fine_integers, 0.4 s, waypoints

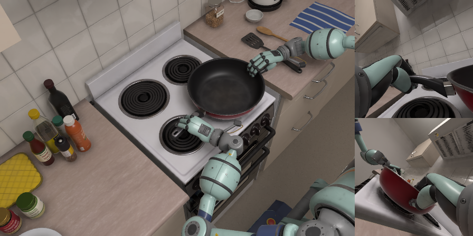R 617 -264 60, 28 71 -65, 16 63 76, 0, tips 16 40 124, 21 56 123, 6 53 126, -12 61 121. L 646 117 89, 82 2 -58, -52 -42 -75, 0, tips 14 -41 122, 21 -49 125, 4 -47 121, -12 -59 120. Camera 101 570 1095, 46 -36 -81, -69 -72 -8
61728,-26412,5970,3903,26641,12179,0,1571,3986,12374,2067,5635,12342,568,5325,12586,-1217,6150,12147,64626,11681,8869,-20364,12885,-10333,0,1435,-4085,12187,2124,-4917,12454,408,-4725,12148,-1202,-5924,12025

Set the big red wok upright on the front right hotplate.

61683,-26470,5548,3947,26374,12453,4,1854,7280,10581,2025,4538,11932,494,4000,11764,-1191,5633,11958,64544,11760,8300,-20515,12805,-10316,0,2443,-6504,11084,1858,-3034,11493,474,-4414,11931,-1193,-5472,11862
